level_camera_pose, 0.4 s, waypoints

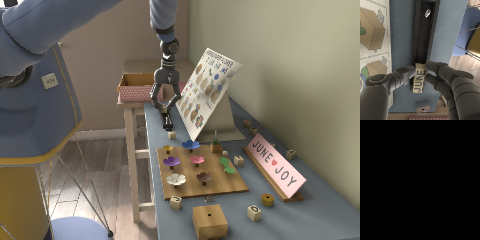R -68 386 1114, -11 99 8, -97 -9 -21, 18, tips 0 -20 177, 15 20 179, -15 21 179. Camera 1235, 0 38 93, 100 0 0
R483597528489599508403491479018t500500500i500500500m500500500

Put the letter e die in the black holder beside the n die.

R483599528489599508403491479003t500504499i500497499m500496499
